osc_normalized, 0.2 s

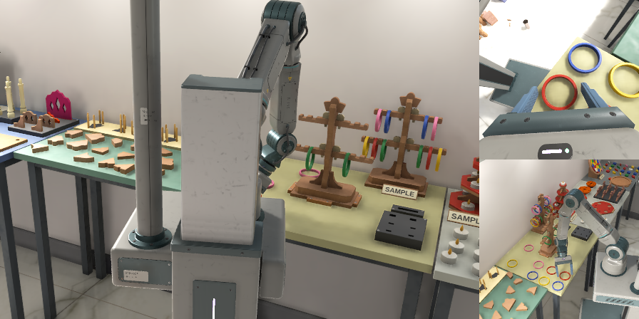R 366 4 24, -21 54 -82, 93 36 0, 86. Base. Camera -1018 -86 692, 93 6 -36, 8 -100 4

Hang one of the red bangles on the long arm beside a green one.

[0.000, 0.001, -0.029, 0.000, 0.000, 0.000, -0.57, 0.000, 0.000, 0.000]
